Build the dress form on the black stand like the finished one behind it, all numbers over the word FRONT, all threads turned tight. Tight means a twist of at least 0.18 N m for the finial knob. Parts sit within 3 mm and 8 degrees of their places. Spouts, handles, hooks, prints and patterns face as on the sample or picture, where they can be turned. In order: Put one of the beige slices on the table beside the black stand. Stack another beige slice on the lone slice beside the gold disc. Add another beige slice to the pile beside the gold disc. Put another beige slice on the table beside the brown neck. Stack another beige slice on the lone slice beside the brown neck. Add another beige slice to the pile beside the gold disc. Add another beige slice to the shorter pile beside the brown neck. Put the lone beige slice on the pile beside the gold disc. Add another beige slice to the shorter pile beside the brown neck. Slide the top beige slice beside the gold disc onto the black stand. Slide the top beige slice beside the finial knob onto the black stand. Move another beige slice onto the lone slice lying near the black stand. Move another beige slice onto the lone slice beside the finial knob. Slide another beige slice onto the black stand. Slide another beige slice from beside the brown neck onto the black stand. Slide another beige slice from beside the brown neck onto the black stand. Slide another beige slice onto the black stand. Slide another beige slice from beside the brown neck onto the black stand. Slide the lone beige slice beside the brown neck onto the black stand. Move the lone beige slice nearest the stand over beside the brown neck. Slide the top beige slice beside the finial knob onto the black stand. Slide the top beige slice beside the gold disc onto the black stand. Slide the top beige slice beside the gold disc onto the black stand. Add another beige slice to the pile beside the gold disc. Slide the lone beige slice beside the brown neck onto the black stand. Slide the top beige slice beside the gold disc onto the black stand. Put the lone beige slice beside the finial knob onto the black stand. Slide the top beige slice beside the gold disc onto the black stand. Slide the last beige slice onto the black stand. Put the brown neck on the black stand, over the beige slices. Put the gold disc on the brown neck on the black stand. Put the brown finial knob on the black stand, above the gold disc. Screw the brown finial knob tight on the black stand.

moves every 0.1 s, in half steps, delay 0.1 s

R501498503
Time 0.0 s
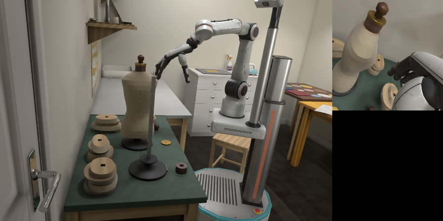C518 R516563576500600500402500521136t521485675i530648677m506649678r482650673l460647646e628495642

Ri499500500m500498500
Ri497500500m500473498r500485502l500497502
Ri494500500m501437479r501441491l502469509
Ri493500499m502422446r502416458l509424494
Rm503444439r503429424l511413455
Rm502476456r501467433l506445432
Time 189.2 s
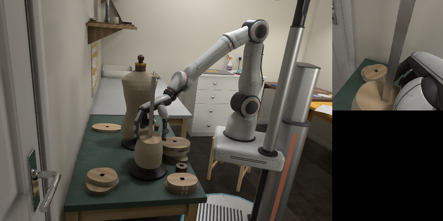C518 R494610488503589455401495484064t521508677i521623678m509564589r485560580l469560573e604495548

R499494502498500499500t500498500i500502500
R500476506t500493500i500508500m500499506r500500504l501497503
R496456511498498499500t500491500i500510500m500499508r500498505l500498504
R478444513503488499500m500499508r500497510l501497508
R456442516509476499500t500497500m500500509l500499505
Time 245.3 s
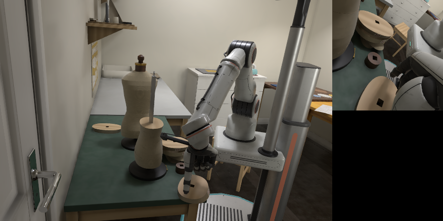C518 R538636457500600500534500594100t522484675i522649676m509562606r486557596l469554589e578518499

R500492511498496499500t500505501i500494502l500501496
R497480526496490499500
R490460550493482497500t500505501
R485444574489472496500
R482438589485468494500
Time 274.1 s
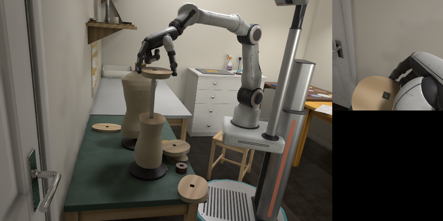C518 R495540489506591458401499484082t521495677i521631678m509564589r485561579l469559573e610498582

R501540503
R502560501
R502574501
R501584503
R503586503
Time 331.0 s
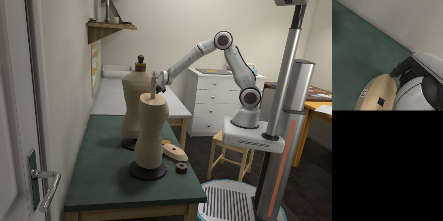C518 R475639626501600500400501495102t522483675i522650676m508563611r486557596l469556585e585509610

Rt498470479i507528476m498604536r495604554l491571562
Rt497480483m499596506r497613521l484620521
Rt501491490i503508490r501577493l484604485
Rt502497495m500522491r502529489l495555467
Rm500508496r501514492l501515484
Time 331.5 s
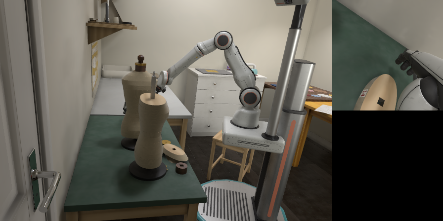C518 R475639626501600500400501494136t520448651i530683649m506680651r482676649l453671626e585509610

R502504501t501503502i500496505m500498504r500503501l504500500
R502518501t500510507i500490511r500499503l504494508
R502532501t500510510m500495506r500496505
R500536500t500505503m500495505r500495505l501498503
R500528500t500502503m500495505r500496505l500498502
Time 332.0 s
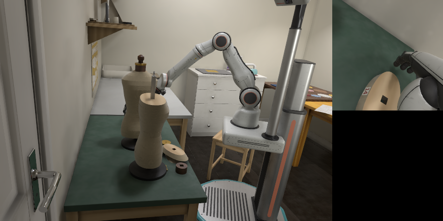C518 R475644626501600500400501494136t521457657i530675658m506679655r482679650l458672625e582511611

R502520501t500503501i500499501m500499500l500499501
R502510501t500501501m500499501r500499501
Rt500502501i500499501m500499501r500499500
Rt500506503i500496502m500497502
R503498499t500499499i500501499m500499501
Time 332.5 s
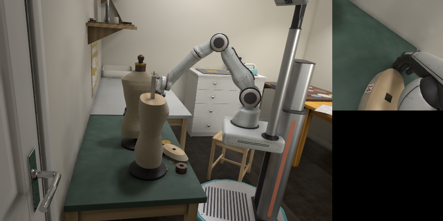C518 R475648626501600500400501495136t521459658i530673659m506675659r482675654l459669629e580513612

Rt500498500i500501499
hold
Rt500500502i500497503m500496503r500497503l501495505
Rt500509506i500491508m500491508r500491508l501489509
Rt500512508i500489510m500488510r500489510l501487511
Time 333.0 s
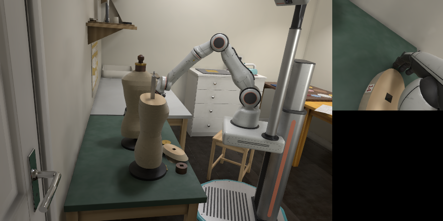C518 R475648626501600500400501495136t521459660i530672660m506673661r482674656l459666631e580513611

Rt500511506i500488509m500488509r500488509l500488509
Rt500504503i500490507m500488509r500488509l500490507
R502500501t500495496i500496501m500500499r500495504l501500500
Rt500508503i499491502m500498498l500503498
Rt500526509i499486503m500497497
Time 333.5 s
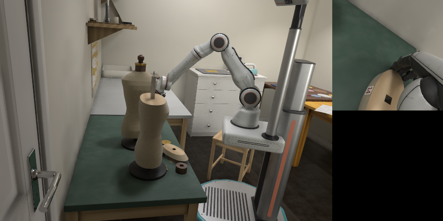C518 R475648626500600500400500494136t522464664i530662669m505661671r483658669l460653642e580513611

Rt501535512i499483505m500491501
hold
Rt501536509i499476509m500485505r500495503l500496503
hold
Ri499475509
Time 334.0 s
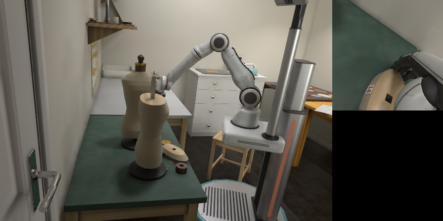C518 R475648626501600500400501494136t522470667i530662668m505662669r483658669l460654641e580513612

Rt499535508m501485504
hold
hold
R503484499
R507462494500498500500
R525442473501496498500
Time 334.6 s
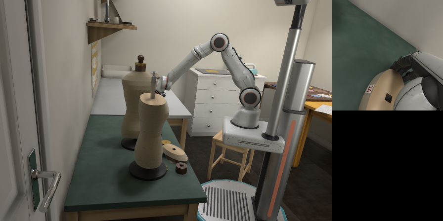C518 R475647626501600500400501494136t523471668i531664669m506663671r483654671l460651643e581512611

R550436452501494496500
R564446437501492496500
R572458429500492494500t498533508m501483504
R575474426501492492500
R576480424501490492500
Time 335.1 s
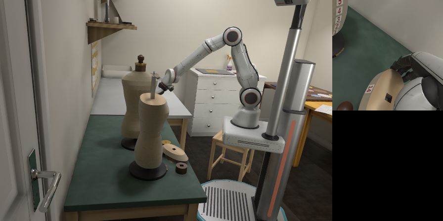C518 R488633613502600501401503489136t522471668i531664669m506663671r483654671l460651643e596502604

R576486422500490494500
R576490422500490494500
R577494420500490494500
R575496419500490494500
R572496416500488494500
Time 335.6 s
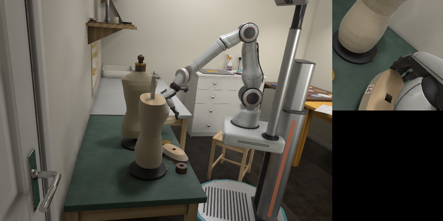C518 R508630593506600504402507481136t522471668i531663669m506662671r483654671l460651643e614496597

R568496415498488493500
R565498411498488495500
R562498410498488495500
R555498405495488496500
R546498400495488496500
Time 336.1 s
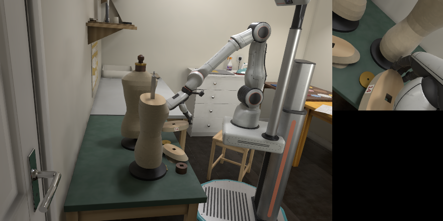C518 R525629570509599505405511471136t522471668i531663669m506662671r483654671l460651643e627495595

R539498397495486496500
R535496396495486496500
R532498392494488498500
R529498389494488498500
R527500393494488498500
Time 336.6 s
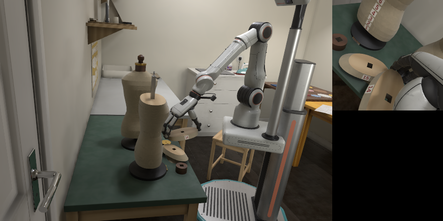C518 R535629544511599505409512460136t522471668i531663669m506662671r483654671l460651643e627495593

R528500391494488500500
R528500391494488500500
R528500391494488500500
R527502393496488500500
R525504394495488502500
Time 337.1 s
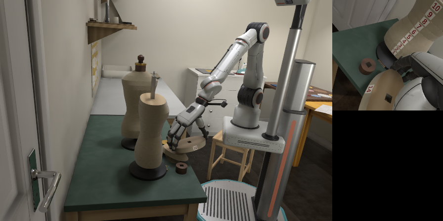C518 R542629515510599504414511450136t522471668i531663669m506662671r483654671l460651643e621496586

R519508392495488502500
R513512392495490502500t497533508m501482504
R506514393495492502500
R499516393494492504500
R491516394493492506500
